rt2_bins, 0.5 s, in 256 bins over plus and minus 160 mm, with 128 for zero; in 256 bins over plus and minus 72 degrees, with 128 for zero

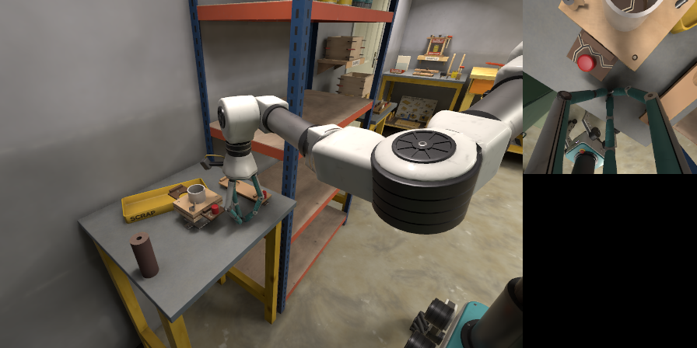R 421 -623 17, 0 0 -100, -94 -33 0, 8, tips 0 -12 199, 9 5 200, -8 5 200. Base. Camera 724 -187 476, -56 -65 -51, -76 65 0

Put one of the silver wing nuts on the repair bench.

0 128 128 122 128 128 128 255 128 128 128 128 128 128 128 128 128 128 128 128
